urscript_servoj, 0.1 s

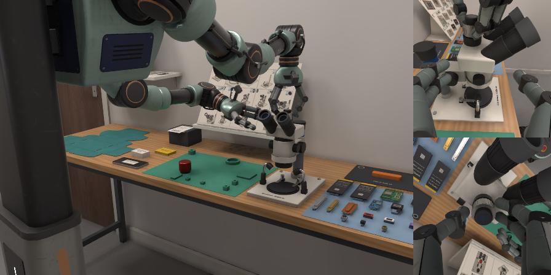R joints 56 -14 48 -8 -104 -131, 658 -105 267, 1 0 -100, -77 63 -1, 36, tips 0 -27 146, 12 26 146, -12 26 147. L joints 35 -4 52 67 -78 0, 624 -21 228, 13 -93 -34, -99 -14 0, 91, tips 0 55 146, 12 -54 147, -12 -54 147. Torso joints 838. Base. Camera -379 -768 532, 68 68 -27, 70 -72 -3
servoj([0.9730, -0.2425, 0.8339, -0.1444, -1.8078, -2.2879]) # right
rq_move(183) # right
set_thumb([0.000, -0.027, 0.146]) # right
set_index([0.012, 0.026, 0.146]) # right
set_middle([-0.012, 0.026, 0.147]) # right
servoj([0.6056, -0.0762, 0.9022, 1.1637, -1.3696, 0.0036]) # left
rq_move(70) # left
set_thumb([0.000, 0.055, 0.146]) # left
set_index([0.012, -0.054, 0.147]) # left
set_middle([-0.012, -0.054, 0.147]) # left
set_torso([0.838])
set_base([0.000, 0.000, 0.0000])

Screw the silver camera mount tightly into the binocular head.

servoj([0.9650, -0.2429, 0.8482, -0.1410, -1.8086, -2.2537]) # right
rq_move(203) # right
set_thumb([0.000, -0.022, 0.146]) # right
set_index([0.012, 0.021, 0.147]) # right
set_middle([-0.012, 0.020, 0.147]) # right
rq_move(69) # left
set_thumb([0.000, 0.055, 0.145]) # left
set_base([0.000, 0.000, -0.0002])
